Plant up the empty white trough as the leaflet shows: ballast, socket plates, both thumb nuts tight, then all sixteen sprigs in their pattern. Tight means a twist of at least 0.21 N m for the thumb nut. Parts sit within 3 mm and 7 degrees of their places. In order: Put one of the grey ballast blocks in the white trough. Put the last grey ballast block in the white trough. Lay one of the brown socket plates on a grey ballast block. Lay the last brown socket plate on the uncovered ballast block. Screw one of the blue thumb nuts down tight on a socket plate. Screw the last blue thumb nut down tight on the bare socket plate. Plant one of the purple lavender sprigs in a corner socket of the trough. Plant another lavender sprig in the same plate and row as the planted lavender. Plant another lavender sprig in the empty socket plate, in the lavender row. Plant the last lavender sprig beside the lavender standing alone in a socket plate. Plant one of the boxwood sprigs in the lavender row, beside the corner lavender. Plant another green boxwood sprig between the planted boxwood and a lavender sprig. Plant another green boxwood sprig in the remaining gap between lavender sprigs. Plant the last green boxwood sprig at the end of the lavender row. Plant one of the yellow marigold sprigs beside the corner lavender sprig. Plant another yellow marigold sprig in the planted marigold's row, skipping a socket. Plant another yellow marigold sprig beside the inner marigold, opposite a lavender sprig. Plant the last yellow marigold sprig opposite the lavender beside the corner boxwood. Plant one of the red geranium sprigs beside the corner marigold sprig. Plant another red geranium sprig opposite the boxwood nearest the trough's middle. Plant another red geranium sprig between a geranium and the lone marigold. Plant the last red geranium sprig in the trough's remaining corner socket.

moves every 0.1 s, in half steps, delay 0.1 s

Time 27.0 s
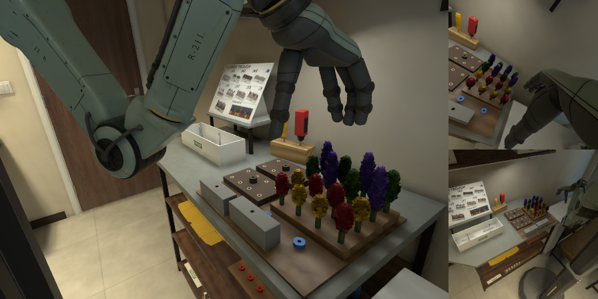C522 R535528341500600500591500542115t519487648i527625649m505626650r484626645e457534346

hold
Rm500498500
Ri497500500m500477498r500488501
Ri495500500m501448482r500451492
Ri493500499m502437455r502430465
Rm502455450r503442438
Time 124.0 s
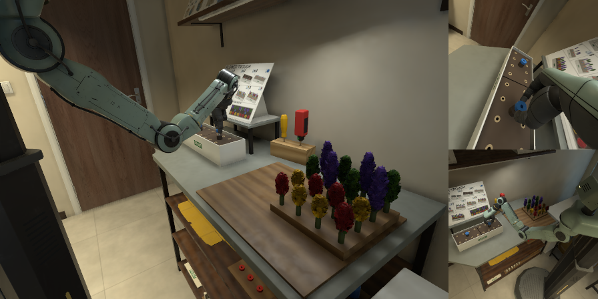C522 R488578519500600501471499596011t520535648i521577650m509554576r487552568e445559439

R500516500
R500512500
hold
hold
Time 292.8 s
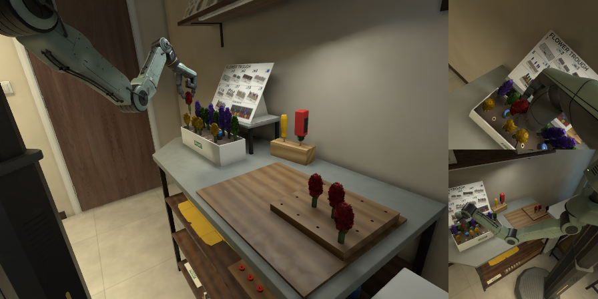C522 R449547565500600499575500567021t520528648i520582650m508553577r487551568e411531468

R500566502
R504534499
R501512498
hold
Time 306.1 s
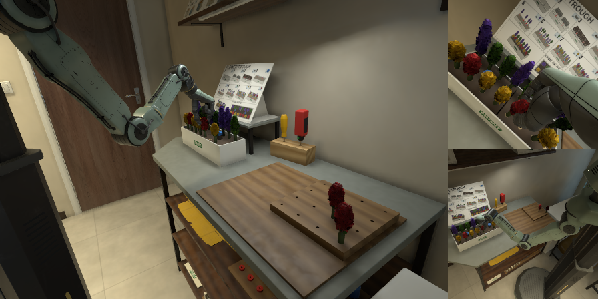C522 R470570532499600500574501567021t520528649i520582650m509554576r487551567e417552440

Rt500507499i501492499
R500498500t500499500i500499500
Ri500501500
hold
Rt500500499i500501500
R500494500t500499500
R500470500t500495500i499505499m500500501r500500501
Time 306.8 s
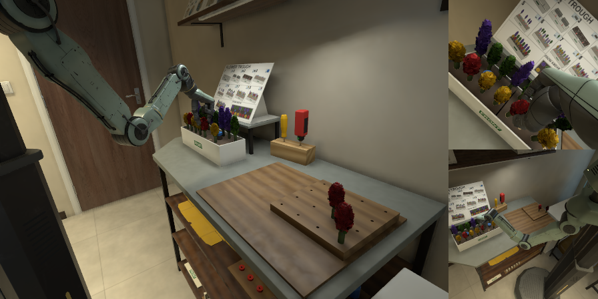C522 R470570532499600500574501567024t520526649i520584651m509554576r487551567e417552440

R501446496t500492500i500509499m500499506r500498506
R512432471m500500507r500497508
R525432441500498500500t500497500m499500507r500498508
R539456411m499500506r500500506
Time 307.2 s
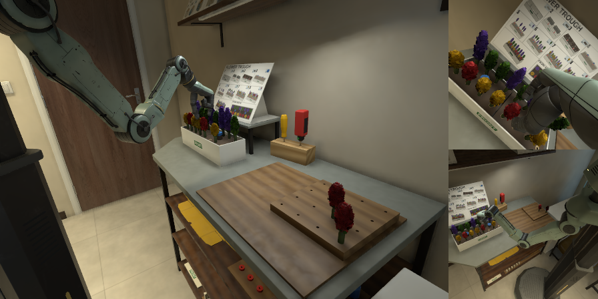C522 R472557527500600500574500567036t520518648i520593650m509553583r487548574e421551441

R548482390498496500500t500501500m500499505r500500504
R550498381m500499504
R550506381498496500500r500500501
R551512383
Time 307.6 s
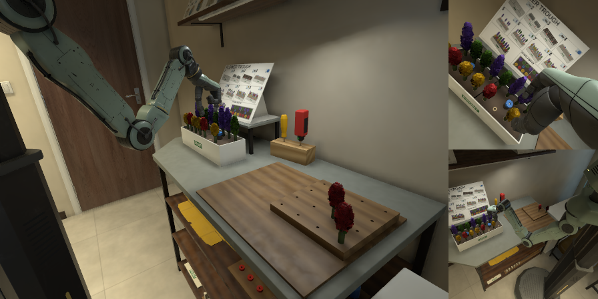C522 R481553507500600501573500569035t520519649i520593650m508552588r487548579e424554432

R551516383498498500500
R553516383498496500500
R555516384498496500500
R556518388498498500500
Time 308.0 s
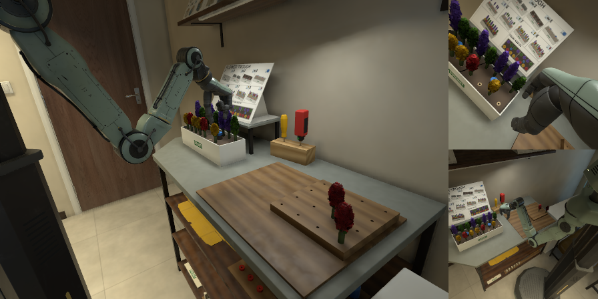C522 R494556477500600500570500571035t520519648i520593650m508552589r487548579e427560414

R558516390498498500500
R563516391498496500500
R565516392
R568516396500498500500
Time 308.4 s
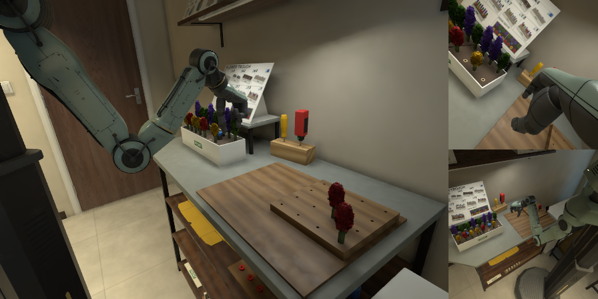C522 R507560452500600500568500573035t520519648i520593650m508552589r487548579e431560404

R570514397500496498500
R573516399498496499500
R575516400
R576516402500498500500
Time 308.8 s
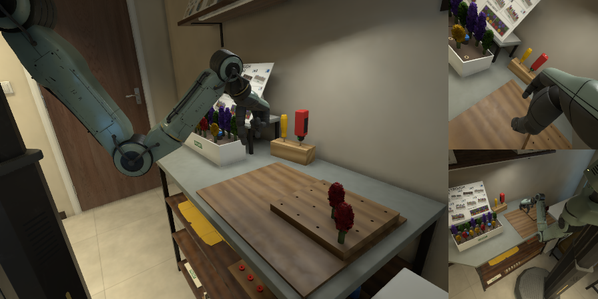C522 R523564429500600500566500575035t520519648i520593650m508552589r487548579e439557395

R578514404500496498500
R580514405
R583514407500498498500
R581514409500496498500
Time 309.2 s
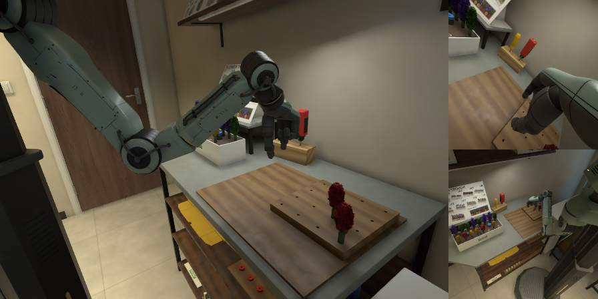C522 R541567407500600501564500577035t520519648i520593650m508552589r487548579e452549385

R580514411
R575512417498498499500
R568510424
R559510435500498498500
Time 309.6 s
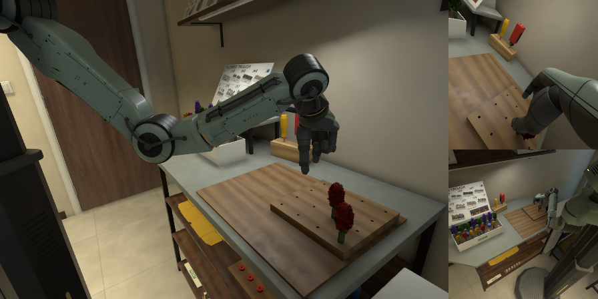C522 R558571388499600501562500578035t520519648i520593650m508552589r487548579e465537376

R545508448
R530504468
hold
hold
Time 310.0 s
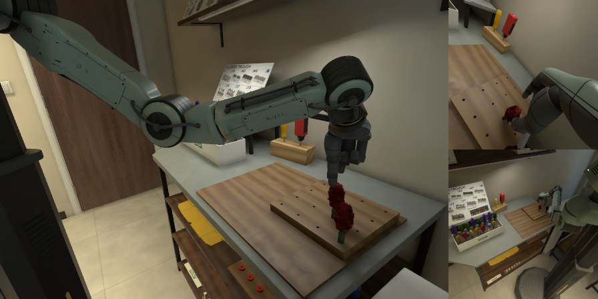C522 R567572378499600501561500579035t520519648i520593650m508552589r487548579e470529371

hold
hold
hold
R502518500t500502500i500498500
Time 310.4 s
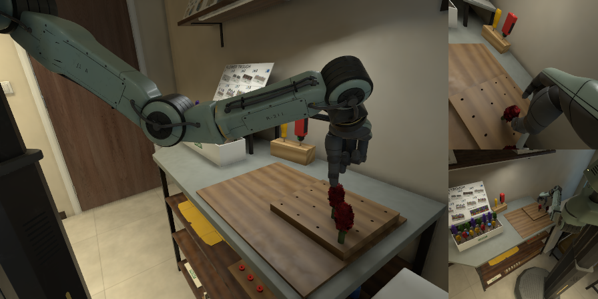C522 R567572378500600501562500579035t520519648i520593650m508552589r487548579e470530371

R500536500498500500500t500505500i500495500
R498542500
R500540500t500504500i500495500
R500530500500500498500t500503500i500496500
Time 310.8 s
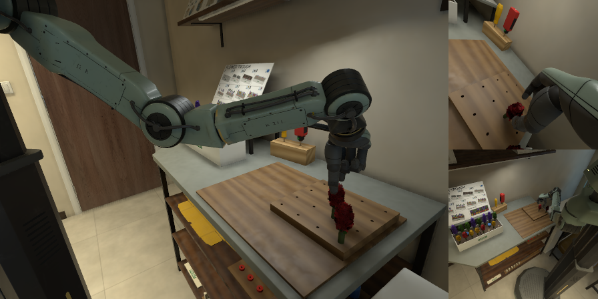C522 R567580378500600500561500579028t520523649i520589650m508552589r487548579e469530372

R498518500t500503500i500496500
R498510500t500503500i500496500
Rt500504500i500496500
R500500500i500496500
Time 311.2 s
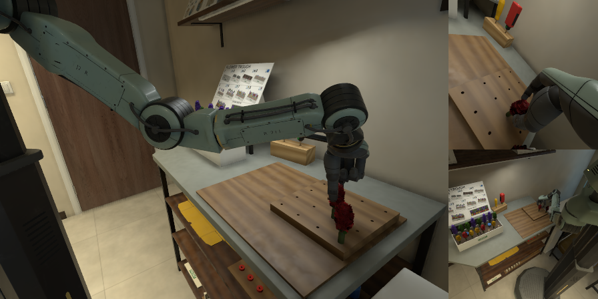C522 R567583378500600500561500579024t520526649i520585650m508552589r487548579e469531372

Rt500502500i500498500
Rt500506499i501493499m500500498r500500498
Rt500511497i501488497m500500496r500500496
R500496500t500512497
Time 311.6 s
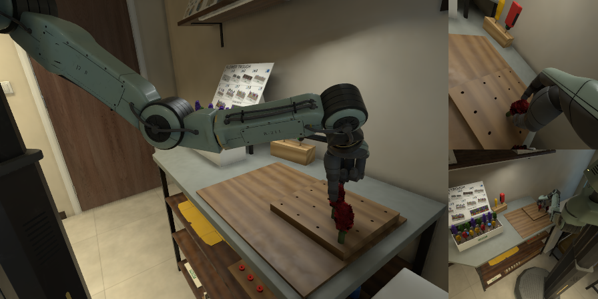C522 R567583378500600500561500579021t520528648i520583650m508552587r487548577e469531372

R500474500t501513497i502487497m500500496r500500496
R498450500m500500496r500500497
R497434503m500500496r500500497
R491432514m500500496r500501497
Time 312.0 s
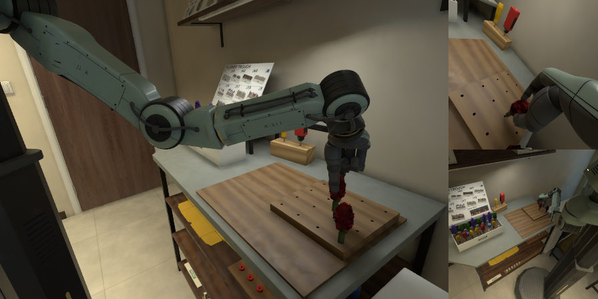C522 R566574378501600500562500579020t519528648i521583650m508552582r487548573e469531372

R473446543
R455466572m500500496r500501497
R443474591
R437474599t502513498m500501497r500501498
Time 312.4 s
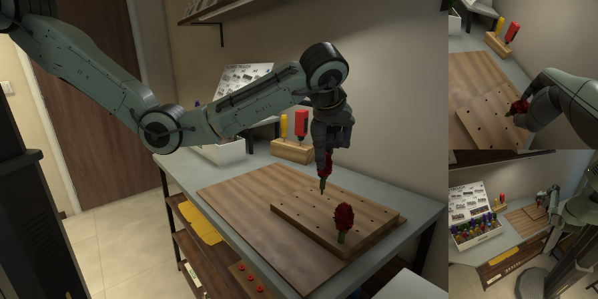C522 R558564392501600499562500579020t519528648i521583650m508552577r487550569e464538379

R436474601
R436474601m500501499r500502499
R436474601
R436474603
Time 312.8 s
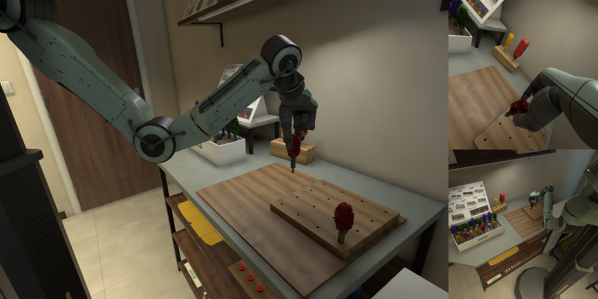C522 R544558414501600499562500579021t520528648i521583650m508554576r487552568e455547390

R436472603
R436472601
R434474602
R436472601
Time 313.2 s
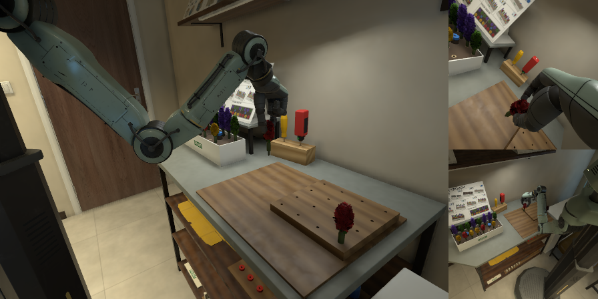C522 R529552437501600499562500579021t520528648i521583650m508554576r487552568e449550400

R436472601
R437472599502498500500
R437472599
R435472600502500500500
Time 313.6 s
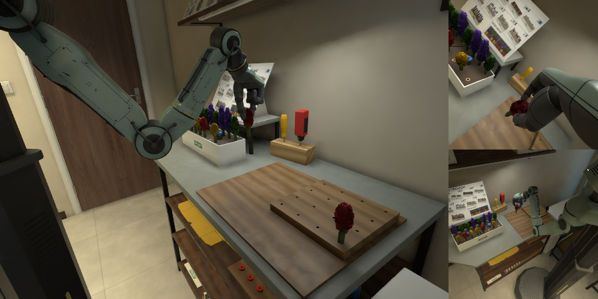C522 R515546460502600500561499579021t520528648i521583650m508554576r487552568e445551412

R435472600504500499500
R437472601
R437472599
R437472599502500500500
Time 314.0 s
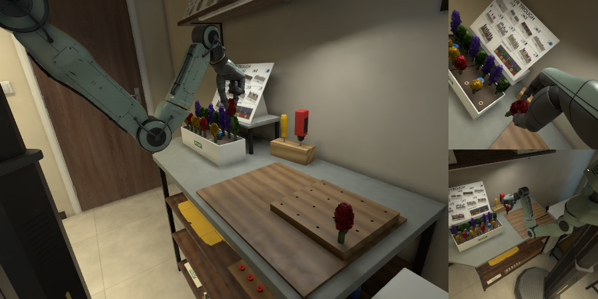C522 R501540482502600501561498579021t520528649i521583650m508554576r487552568e441550425

R437472599
R435472600502498501500
R435474600
R437476599
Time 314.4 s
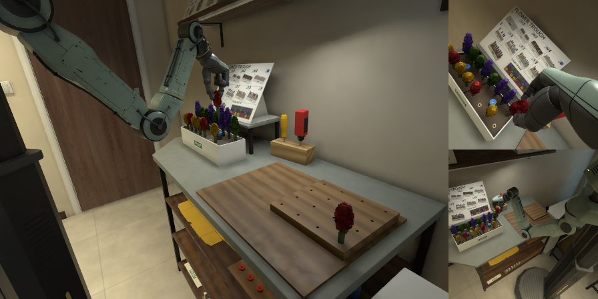C522 R486533505502600502561497579021t520528649i521583650m508554576r487552568e436545439

R446508585
R458554565
R474588539500500502500
R491604512
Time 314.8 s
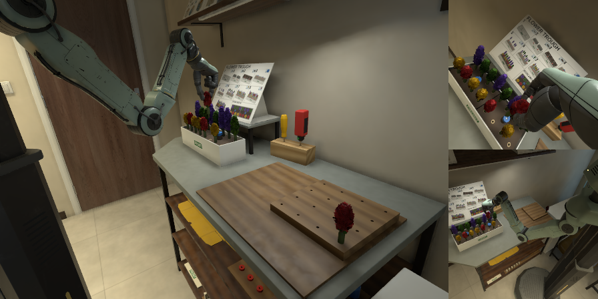C522 R477543520501600501561499579021t520528649i521583650m508554576r487552568e428547443

R502594500500500502500
R503572495499500502500
R501542498
hold
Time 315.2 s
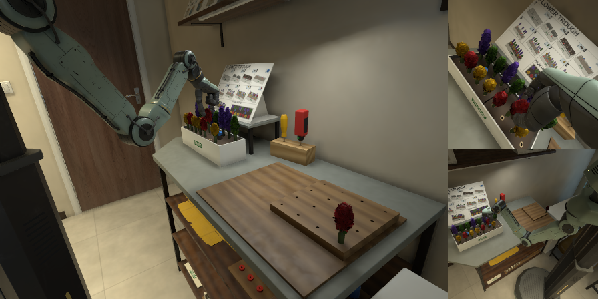C522 R477558520499600500561501579021t520528649i521583650m508554576r487552568e424552437

R500502498
hold
hold
R503508497
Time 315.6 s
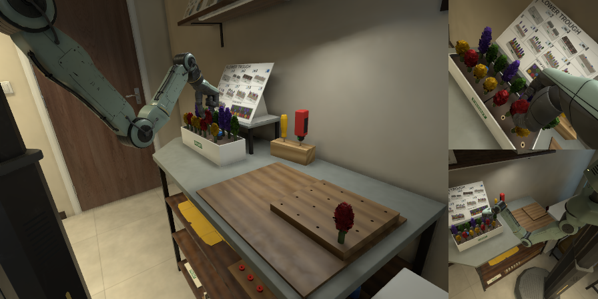C522 R477559520500600500561500579021t520528649i521583650m508554576r487552568e423553436

R503518497
R503522497
R502520500
R500518500t503513497i501488497r500500499
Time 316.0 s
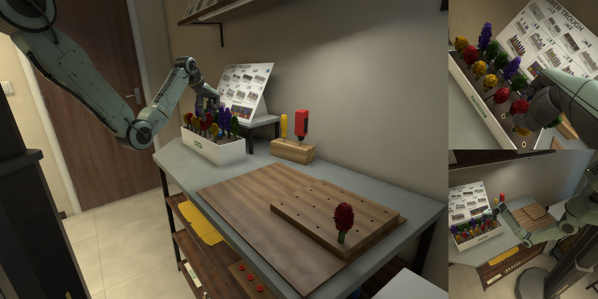C522 R478563520500600500561500579021t520528649i521583650m508554576r487552568e423554435

R498518500
R498514500
hold
hold
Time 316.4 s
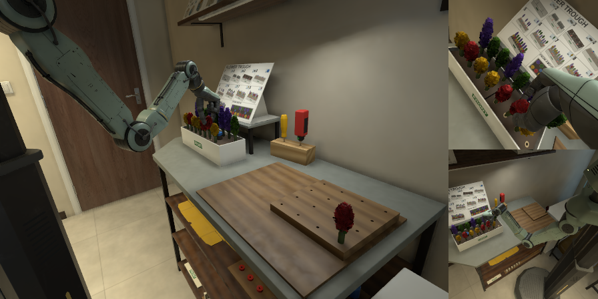C522 R477566520500600500561500579021t522528648i520583650m508554576r487552567e421555433

hold
Rt500513498
R500502500
R500512500
R500518498
R500518498
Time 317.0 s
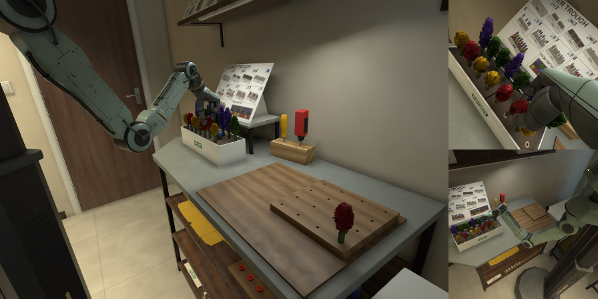C522 R477567520500600500561500579021t521528649i520583650m508554576r487552567e421555433

R500514500
hold
hold
R500500500t500509498i501492498
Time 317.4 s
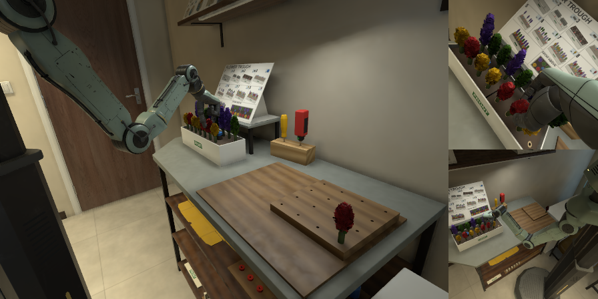C522 R477570520500600500561500579021t521528649i520583650m508554576r487552567e421556432

Rt500502500i500498500
Rt500499500i500501500
R500498500
Rt500499500
R500496500t500499500i500501500
R500472500t500496500i500504500
R500444500t500493500i500508500m500499505r500498505
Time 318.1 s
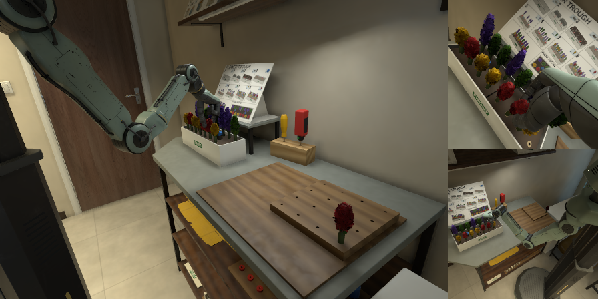C522 R477567520500600500561500579026t521525649i520586650m508554576r487552567e421555433

R503418495m500498508r500497507
R509410486t499496500m500498509r500498509
R527442448498502500500m500500507r500499507
R546484409498504500500m500501505
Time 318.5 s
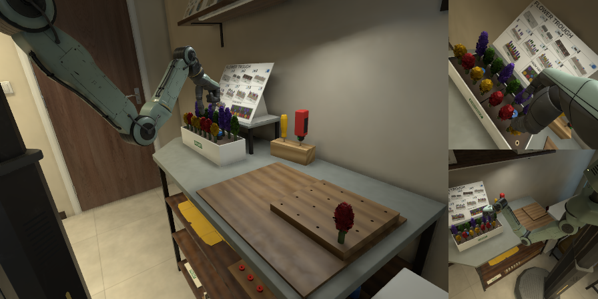C522 R480551514500600500562500579034t520519649i520593650m508551586r487549577e427551436

R556508390m500501504r500500503
R558514390498504500500
R559516392498504500500r500500501
R555516393498504500500
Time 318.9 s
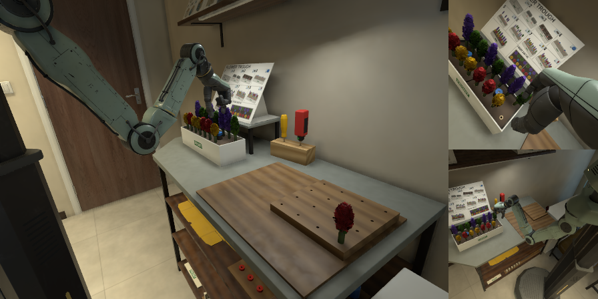C522 R493553490500600500564500577035t520519649i520593650m508552590r487549579e430556423

R554516391
R556516390500504500500
R557516392500504500500
R557514392498504500500
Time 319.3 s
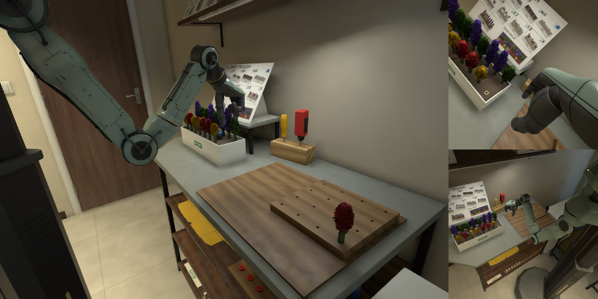C522 R504557469500600501565499576035t520519649i520593650m508552590r487549580e432558414

R557514392498504500500
R557516392498504500500
R555516393498504499500
R555514393498504499500
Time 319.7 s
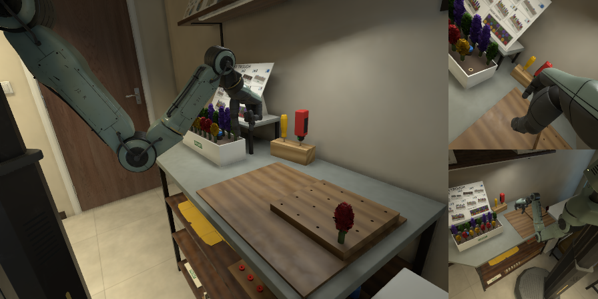C522 R518560441500600500568500574035t520519649i520593650m508552590r487549580e436558401

R557514392498504500500
R557514392500504500500
R555516393500504498500
R555514393498504499500
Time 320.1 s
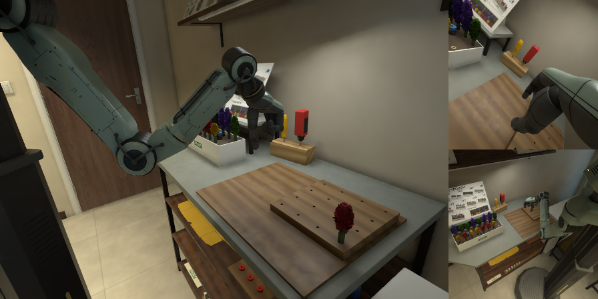C522 R529563420500600501569500572035t520519649i520593650m508552590r487549580e441556394

R555514393498504500500
R557514392500504498500
R557516392500504498500
R555514393498504499500
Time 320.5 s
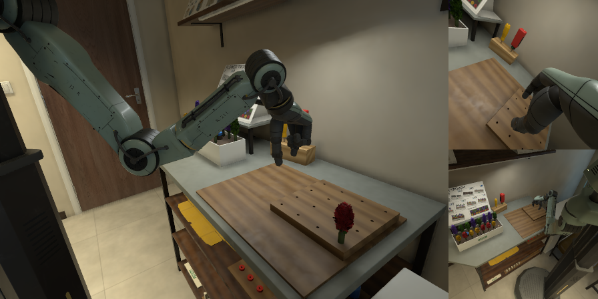C522 R543567392500600501571500570035t520519649i520593650m508552590r487549580e450550381

R555514393498504499500
R555514395500504498500
R554514397500504498500
R549512404498504499500
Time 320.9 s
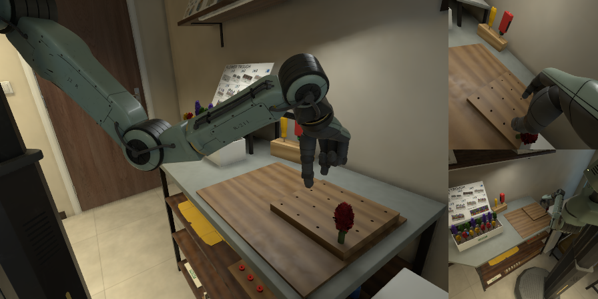C522 R555571368500600501573500568035t520519649i520593650m508552590r487549580e459540369

R540508425
R527506448498502499500
R515502476
R505500495
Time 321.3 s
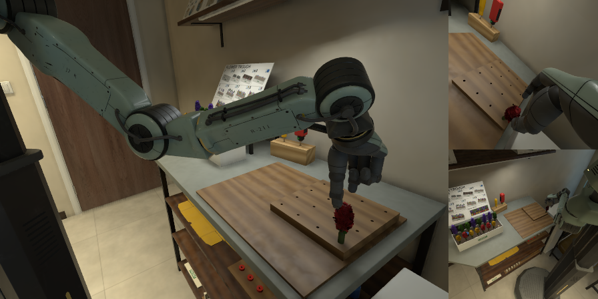C522 R561572356499600500574500567035t520519649i520593650m508552590r487549580e464533363

hold
hold
hold
hold
R499498502
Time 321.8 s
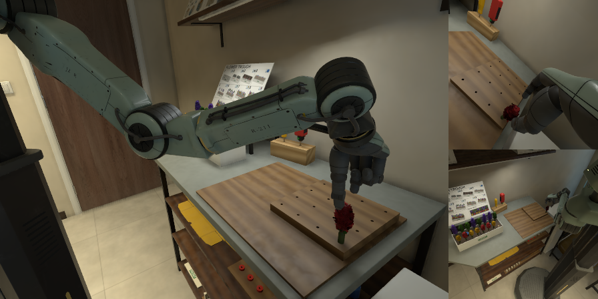C522 R562572355500600500574500567035t520519649i520593650m508552590r487549580e464533363

hold
hold
R500500500
hold
R500502500t500502500i500499500
